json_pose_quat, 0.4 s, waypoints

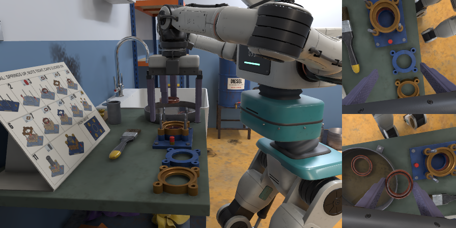R 388 -185 116, -1 -1 -100, 58 81 -1, 72. L 432 112 126, 0 0 -100, -94 33 -1, 112. Base. Camera 584 796 331, -19 -94 -27, -98 21 -2
{"right": {"position": [0.388, -0.185, 0.116], "rotation": [0.002, -0.306, -0.952, 0.006], "gripper": 0.072}, "left": {"position": [0.432, 0.112, 0.126], "rotation": [0.001, -0.579, 0.815, -0.003], "gripper": 0.112}, "base": [0.000, 0.000, 0.000]}

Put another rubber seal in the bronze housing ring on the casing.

{"right": {"position": [0.400, -0.051, 0.129], "rotation": [0.001, -0.168, -0.986, 0.002]}, "left": {"position": [0.458, 0.238, 0.055], "rotation": [0.002, -0.572, 0.820, -0.002], "gripper": 0.115}}
